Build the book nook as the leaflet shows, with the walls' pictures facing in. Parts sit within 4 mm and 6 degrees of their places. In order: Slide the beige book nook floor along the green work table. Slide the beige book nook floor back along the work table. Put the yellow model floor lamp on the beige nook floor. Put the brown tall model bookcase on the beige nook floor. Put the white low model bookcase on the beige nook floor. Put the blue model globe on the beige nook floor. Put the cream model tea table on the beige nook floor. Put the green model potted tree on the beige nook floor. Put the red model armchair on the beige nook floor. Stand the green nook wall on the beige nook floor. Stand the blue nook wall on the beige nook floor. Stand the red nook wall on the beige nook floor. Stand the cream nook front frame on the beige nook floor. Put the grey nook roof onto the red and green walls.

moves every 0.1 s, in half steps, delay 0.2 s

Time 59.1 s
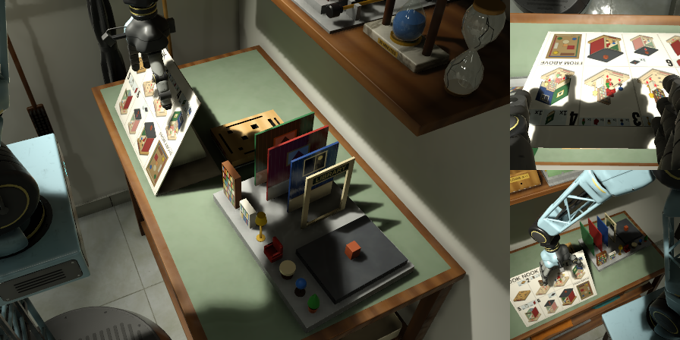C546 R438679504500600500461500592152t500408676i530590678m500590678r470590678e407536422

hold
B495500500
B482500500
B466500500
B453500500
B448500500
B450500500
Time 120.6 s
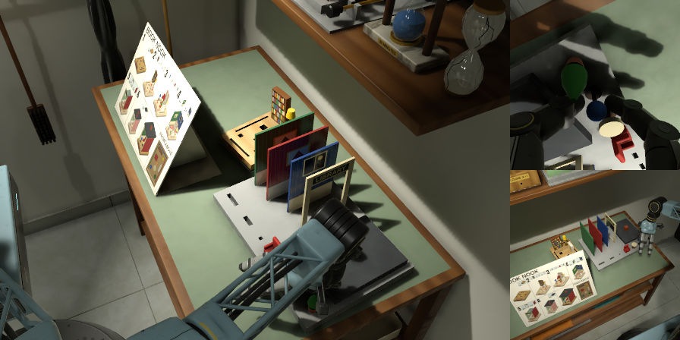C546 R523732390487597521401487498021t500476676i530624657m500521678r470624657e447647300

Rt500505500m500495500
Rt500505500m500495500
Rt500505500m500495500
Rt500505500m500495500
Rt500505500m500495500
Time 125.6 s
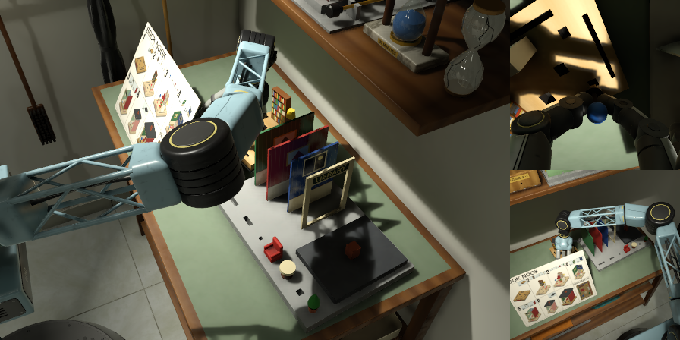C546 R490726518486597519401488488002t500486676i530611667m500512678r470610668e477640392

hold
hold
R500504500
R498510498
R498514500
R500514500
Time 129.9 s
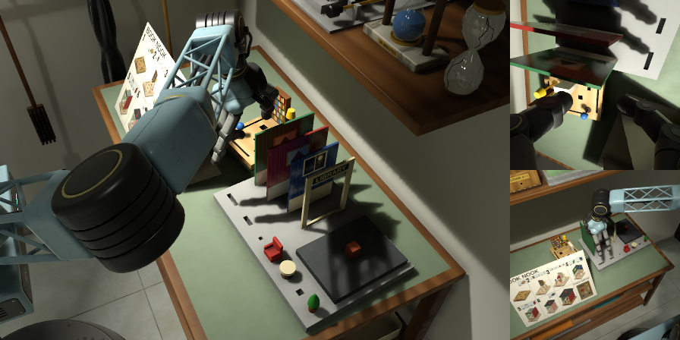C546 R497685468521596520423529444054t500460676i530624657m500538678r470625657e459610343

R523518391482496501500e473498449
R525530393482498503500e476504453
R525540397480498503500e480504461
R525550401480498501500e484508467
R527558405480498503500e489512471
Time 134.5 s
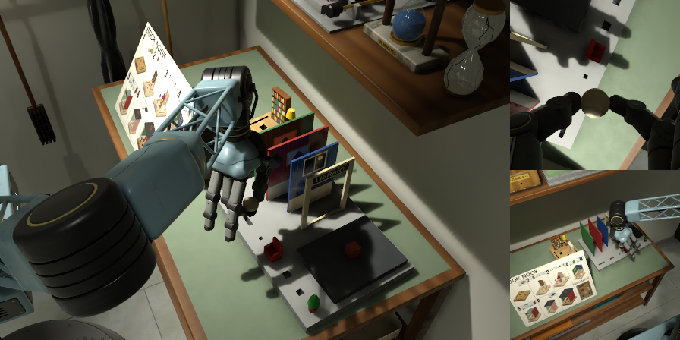C546 R494704429514598485436497423030t500472676i530599675m500526677r470600675e453609331

R462484608506492504500e532504578
R478492611504492506500e538514588
R505504608504494506500e541526592
R531514606502496506500e541534596
R547522602502500504500e539540598
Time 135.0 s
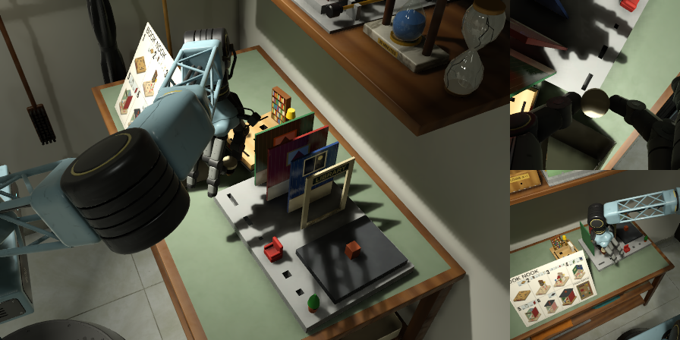C546 R483700457511599489443497418030t500472676i530599675m500526677r470600675e461609351

R551528601500502502500e533540602
R543530602498504498500e525536607
R533532606496506494500e516530617
R520534611495506490500e508528623
R517540609495508486500e500526624
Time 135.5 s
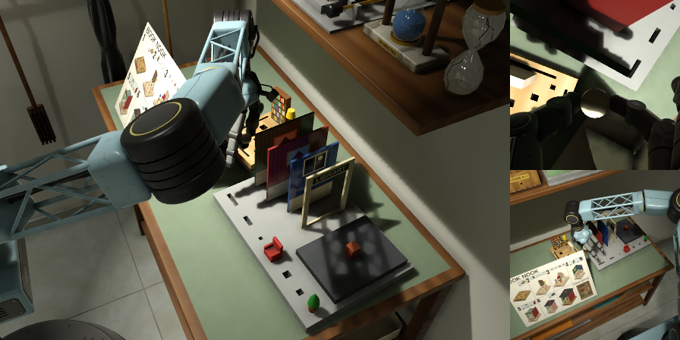C546 R493705484507599488443494418030t500472676i530599675m500526677r470600675e471619379

R519546599495508484500e496532620
R524554585495508484500
R521556557497506488500
R515552529498504492500
R508530508
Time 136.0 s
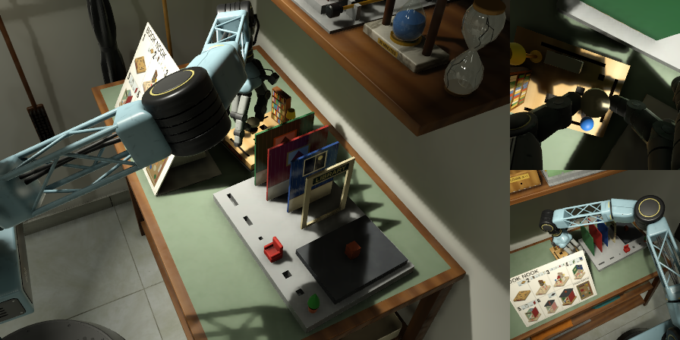C546 R499716510515597482437495423030t500472676i530599675m500526677r470599675e471628410

R504512500
hold
hold
hold
hold
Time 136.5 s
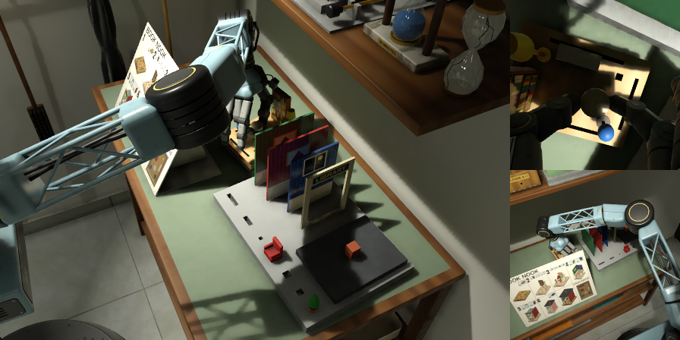C546 R500724514518596481435497424030t500472676i530599675m500526677r470599675e471631416

R500506498
R500512498
R500516498e504512500
R500514500e504512500
R500514500e504512500
R500512500
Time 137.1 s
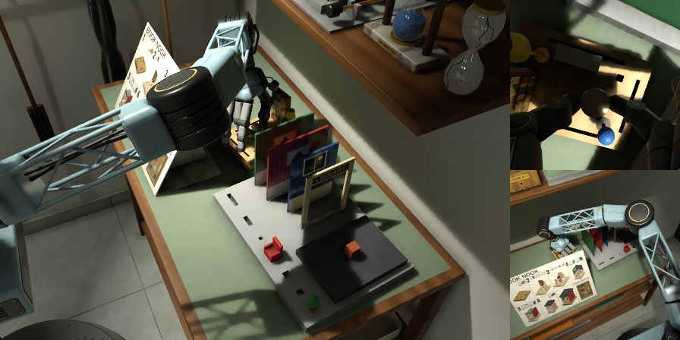C546 R501726514518596481436497424030t500472676i530599675m500526677r470599675e471633416

R500512500
R500512500
hold
hold
R500500498
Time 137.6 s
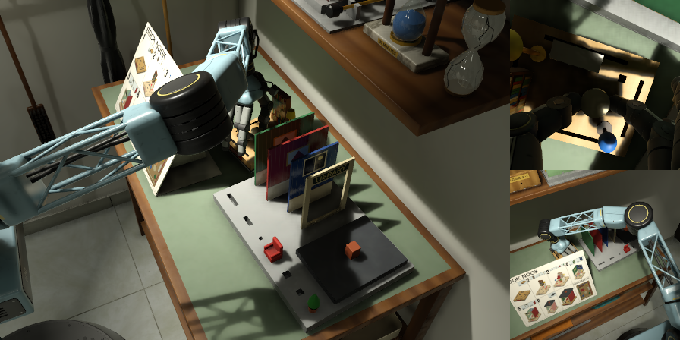C546 R501729514518596481435497424030t500472676i530599675m500526677r470599675e472634416

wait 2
R500500500
Rt500505498m500493498
R500498500t500499500m500499500
Rm500501500
hold
Rt500499500m500501500
hold
Rt500494500i500502499m500505500r500502499
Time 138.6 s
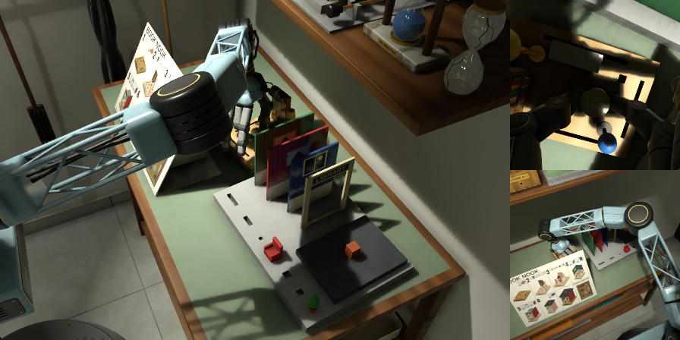C546 R501729514518596481435497424034t500471676i530599675m500528678r470599675e472634416

Rt500493500i500513492m500507500r500513492
Ri500518488m500505500r500519488
R500496500i500517488r500518488
R500476500i500512491r500511491
R500454498i500509493r500507494e494478494
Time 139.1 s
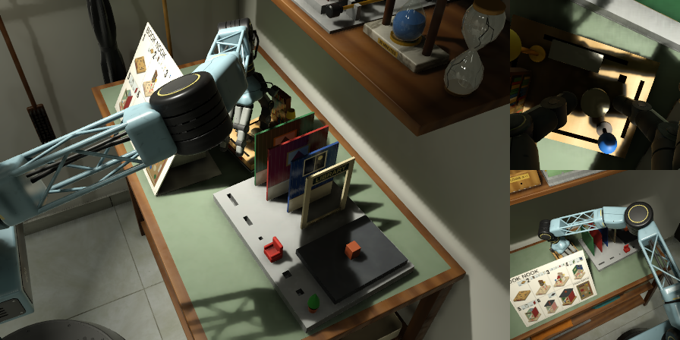C546 R501729514518596481435497424046t500465676i530610669m500534678r470610669e472634416

R501436484504502500500i500506495e498468470
R504432466508502498500r500503497e499456442
R507434440516504497500r500505496e503450406
R506438424522506497500i500501499e502452378
R502440414524508497500r500503497e497454366
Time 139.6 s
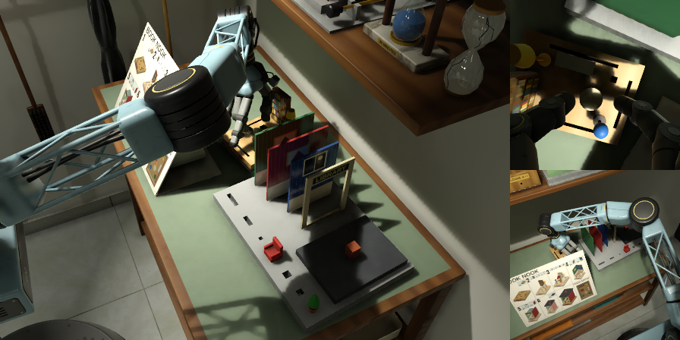C546 R501718511519597483435499424047t500463676i530624658m500534678r470620661e471627410

R496436414524510499500r500505496e487454361
R488430415524514499500e477454365
R484426417524516499500e469456368
R480428417524518501500i500502498e462462372
R480430415524522503500e456466374
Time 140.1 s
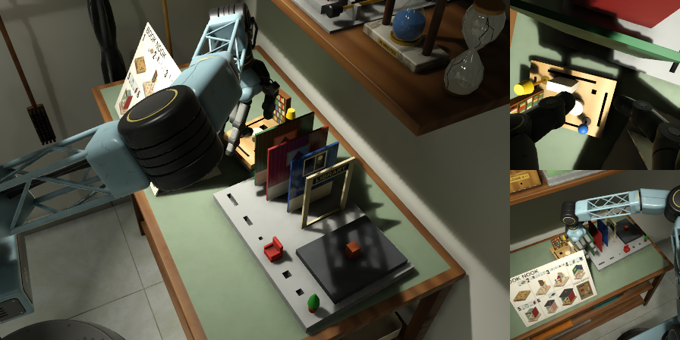C546 R501701490521598502429517432047t500463676i530623658m500534678r470622660e468614376

R489442407520528505500e454476380
R499458402518530509500e454486386
R511480398515532511500e457500394
R521498395513534513500e461510404
R529514395509534512500e466516414
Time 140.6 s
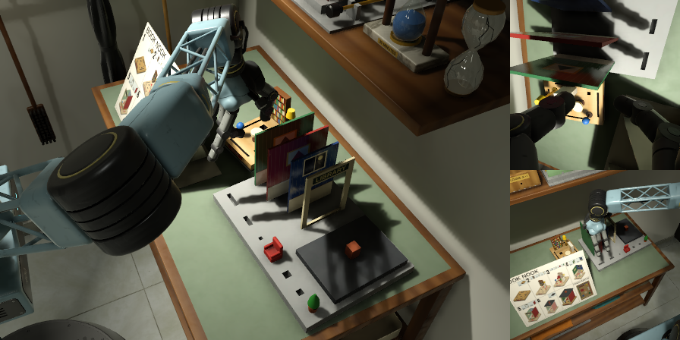C546 R497685468522596517416527453047t500463676i530623659m500534678r470623658e457606344

R535524398507534512500e468520422
R537528400507534512500e470522428
R537532400505532512500e471524434
R537536402505530510500e473526441
R539538402505530510500e473526445
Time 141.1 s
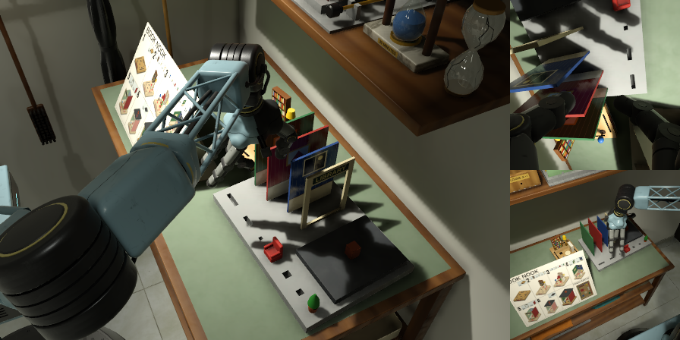C546 R504688441518596520404521484047t500463676i530623659m500534678r470623658e447610321

R539538404505530510500e474526451
R539540404503530512500e476528453
R539542406503530512500e478528459
R539544406503530510500e480526463
R541544406501530510500e482526465
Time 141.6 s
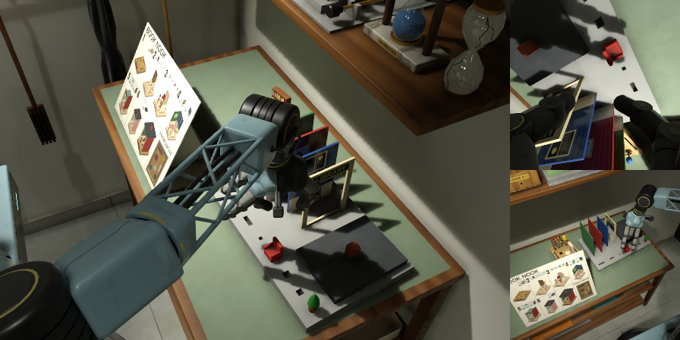C546 R514698415513597521401511512047t500463676i530623659m500534678r470623658e440617306

R539544406501530510500e486528469
R537544408501530510500e485528471
R534544414501528510500e489526477
R527542431502522508500e495524484
R520542453500516506500e499520490
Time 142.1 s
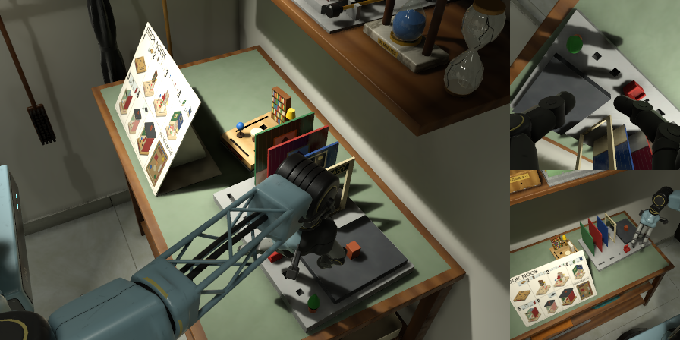C546 R525709391509597521408500538047t500463676i530623659m500534678r470623658e436625297

R509528474500510502500e500512494
R502512492e500504498
Re500498500
hold
hold
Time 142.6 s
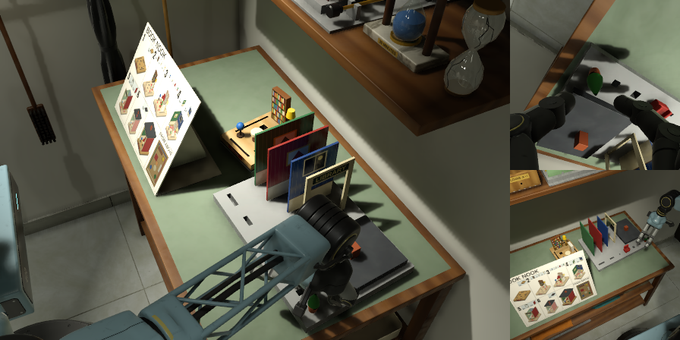C546 R529718380507598521413495550047t500463676i530623659m500534678r470623658e435630294

R500500500
Ri500502498r500501499
R500510500t500504500m500496500
R498526500t500505500m500495500
R498542502t500505500r500502498
R498548502t500505500m500495500e508528496
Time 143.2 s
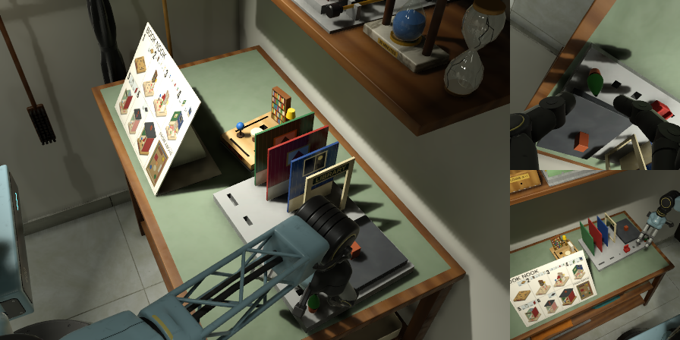C546 R529719380507598521413496550044t500465676i530622659m500532678r470623659e435630294

R500542502t500505500m500495500
R500532500t500505500m500495500
R500518500t500505500m500495500
Rt500505500m500495500
Rt500505500m500495500
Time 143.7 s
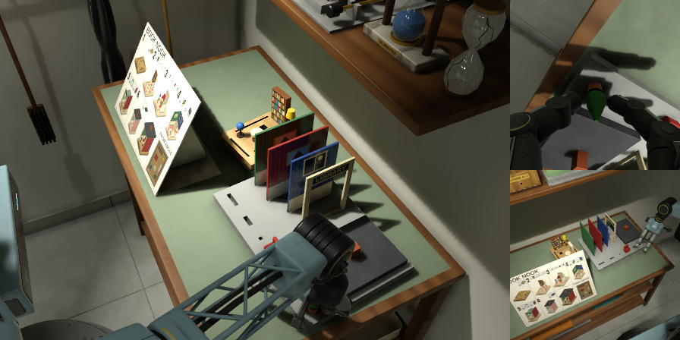C546 R529729380507598521413496550030t500472676i530622660m500525678r470622659e437635294

Rt500505500m500495500
Rt500501500m500499500
Rt500503499i500501499m500494498r500501499
Rt500505498i500498502m500490496r500497502
Rt500507497i500493505m500488495r500493505
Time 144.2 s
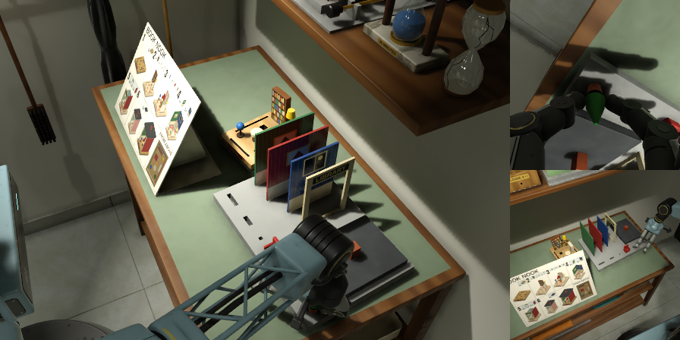C546 R529730380507598521413496550022t500476676i530622660m500521678r470622660e437636294

Ri500492507m500489496r500492506
R498492500t500508497i500492506m500488496r500495504
R498478500i500495503r500498501
R498464504t500508498i500496503
R497456510i500495503r500499500e496480504
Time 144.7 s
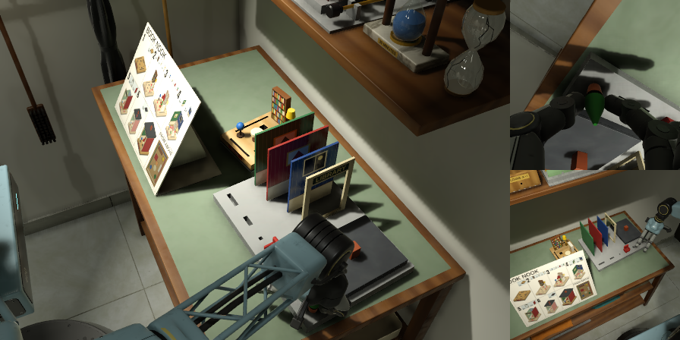C546 R529729380507598521413496550020t500476675i530611668m500520677r470609670e437635294

R491450528500502500500i500495503r500495503e498476508
R483442551502502498500i500498501r500493504e499466514
R476436573504502496500i500497501r500493504e501456522
R474434583504504496500e503454526
R470436587504504496500i500496502r500496502e505456528
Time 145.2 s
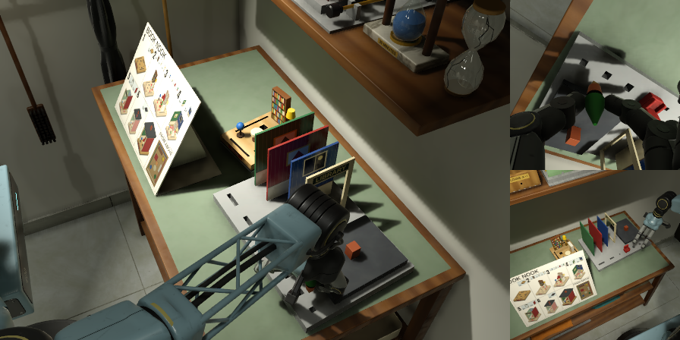C546 R526716388509597521414496551020t500477676i530605672m500520678r470603673e436629295

R469438589504504496500i500494503e506458530
R471438591504504496500e508458534
R473438591504504494500r500498501e510458539
R473440591506502496500i500497501r500498501e510460539
R475442593506502496500e514462543
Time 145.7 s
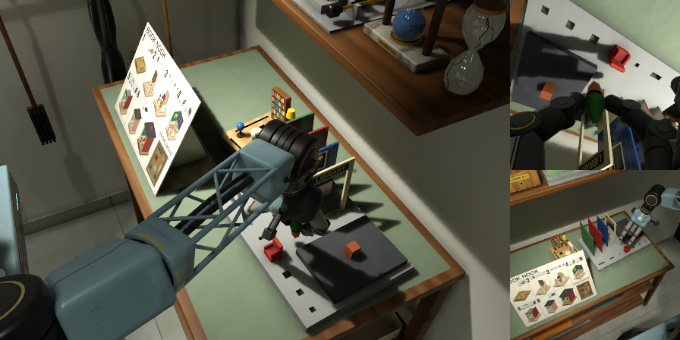C546 R519699410513596524416498554020t500477676i530598675m500520678r470599675e437617304

R479444593504504496500e516464549
R481446597504504494500e517464553
R483448599506502494500e517466557
R485452599506502494500e519466561
R487458601506502494500e521470565
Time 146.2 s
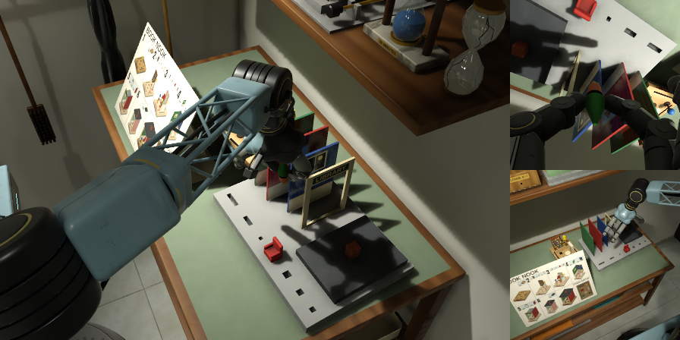C546 R513684435519595527418500557020t500477676i530595676m500520678r470597676e441606316

R485462605506502494500e523472567
R483474607504502494500e522476571
R482486609504500492500e522478575
R478502609504498492500e524484577
R475518605502496492500e528490580
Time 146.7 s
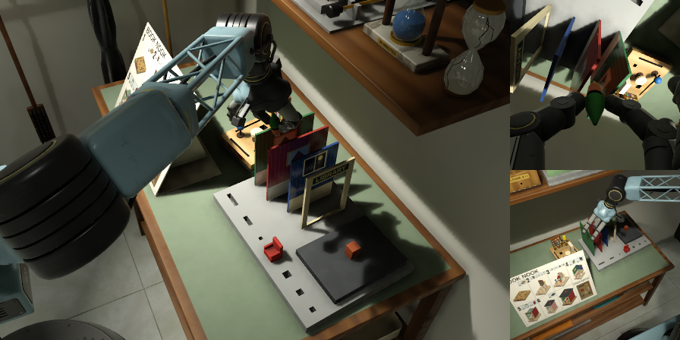C546 R509675462524592530419502558020t500477676i530595676m500520678r470597676e446598334

R469540597498494496500e532500582
R466558588494490500500e536512582
R466572576492488504500e540528578
R471582567490486507500e544542574
R481592555489486511500e551558569
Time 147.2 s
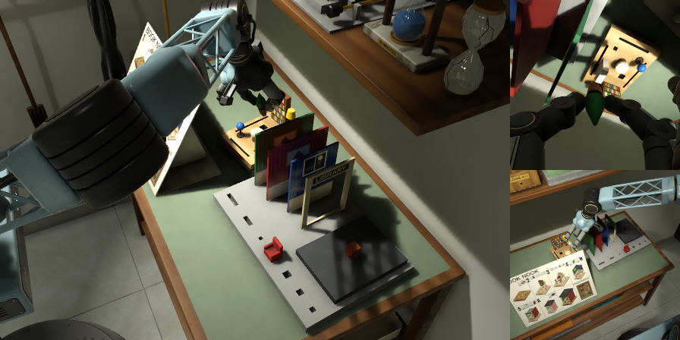C546 R502684488525592530416505554020t500477676i530595676m500520678r470597676e454596356

R494600544489486515500e553574563
R504604530489488517500e551582553
R511604521491490516500e546584542
R511590513495492512500
R508572504498496506500
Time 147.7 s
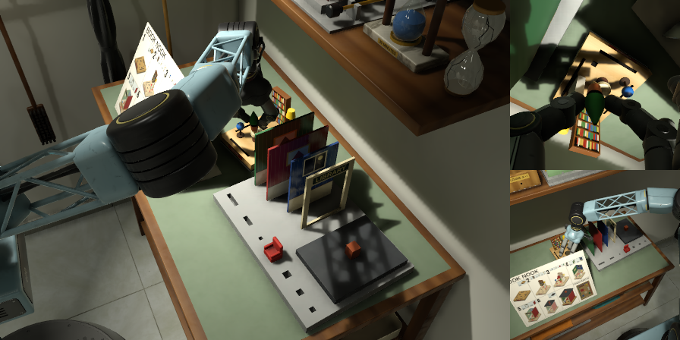C546 R499712500508597522410498543020t500477676i530595676m500520678r470597676e469617375

R504544500
R502518500500500500500
hold
R500498498
hold
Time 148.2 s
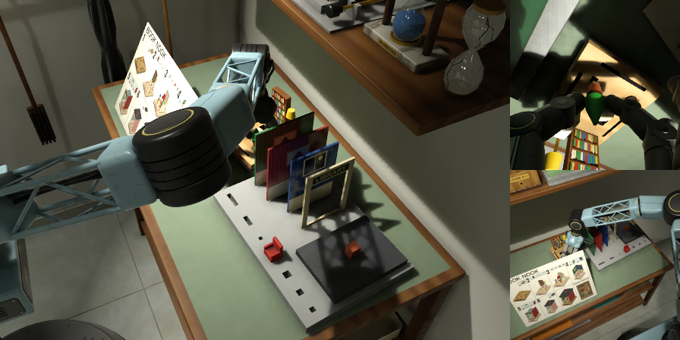C546 R500723501505598521409496541020t500477676i530595676m500520678r470597676e472623378

hold
R500500500
R500506500500500498500
R500512500502502498500
R498516500502502498500
R500514500
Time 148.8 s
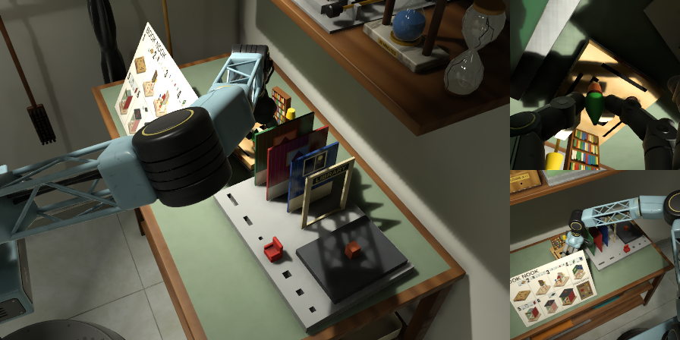C546 R500724501506598521409497541020t500477676i530595676m500520678r470597676e472623378

R500512500e504510500
R500512500e504512500
R500514500e504510500
R500512500e502506502
Re502504502
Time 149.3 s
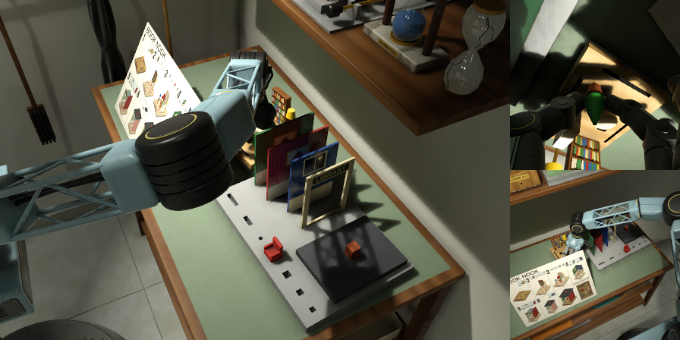C546 R500727501506597522409497542020t500477676i530595676m500520678r470597676e473625378

hold
hold
hold
Rt500504499m500494499
R500498500t500499500m500499500
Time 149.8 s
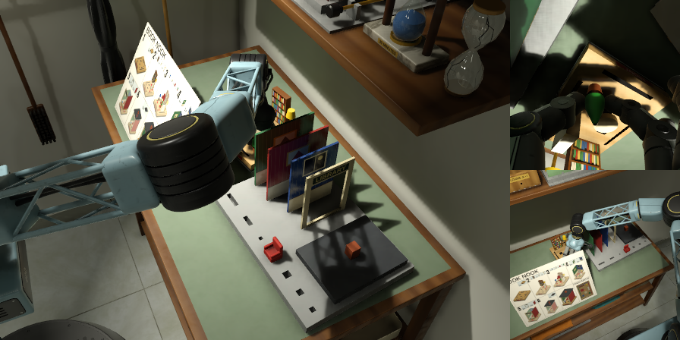C546 R500728501506597521409497542020t500477676i530595676m500520678r470597676e473626378

Rm500501500
Rt500499500
Rt500499500
Rt500499500m500501500
Rt500495500i500502499m500505500r500502499
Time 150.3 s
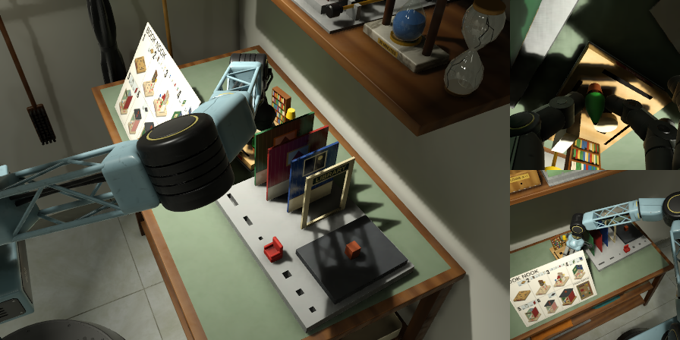C546 R500728501506597522409497542024t500475676i530595676m500522678r470597676e473626378

Rt500492500i500515492m500509500r500514492
Rt500491500i500520489m500510500r500517490
R498486500t500499500i500519488m500501500r500516490
R498462500t500499500i500514490m500501500r500513491
R498438500t500497500i500510492m500503500r500509492
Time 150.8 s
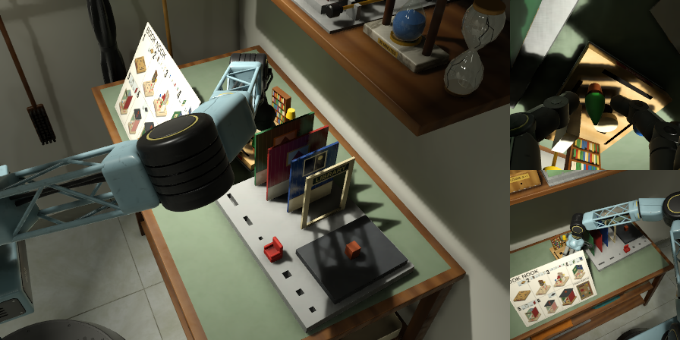C546 R500727501506597522409497542040t500467676i530614666m500531678r470613667e473625378

R498426502t500492500m500508500e486466495
R492418500500504494500i500503497r500505496e478452493
R482406499501512488500i500502498m500505500r500507494e464426494
R479396487501518482500e451408485
R488396467503520482500i500504497e444406467
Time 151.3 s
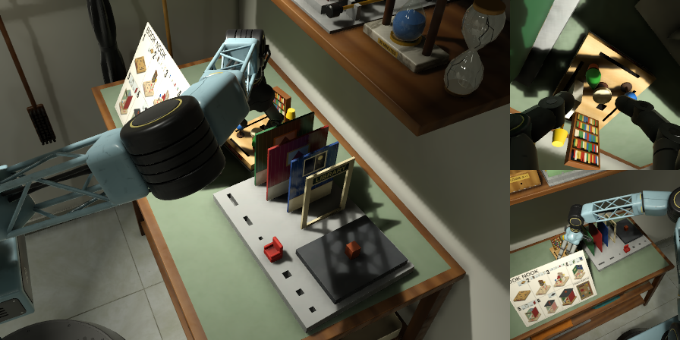C546 R499711501510597522410499543052t500462676i530623659m500537678r470619662e470617376

R503408444505522486500e442418449
R518418429506522490500i500502498e445432435
R526436417504522494500e451452429
R531454405504522500500e460470426
R531476397504520504500e464484422
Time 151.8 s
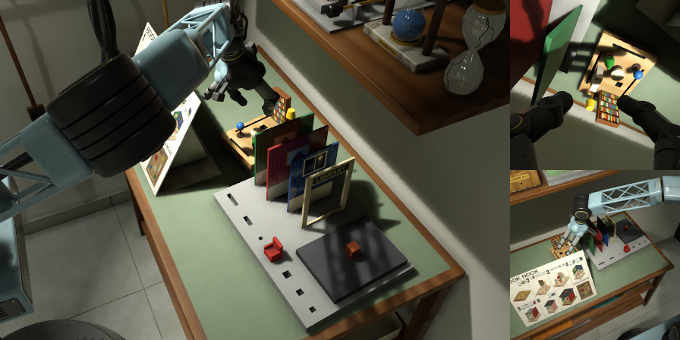C546 R499686489527594522420509560054t500460676i530625657m500538678r470624657e456595366

R525494393502518508500e468492420
R514508391502518508500e470498422
R503522392500516508500e470502422
R499534394499514510500
R501544398499512510500
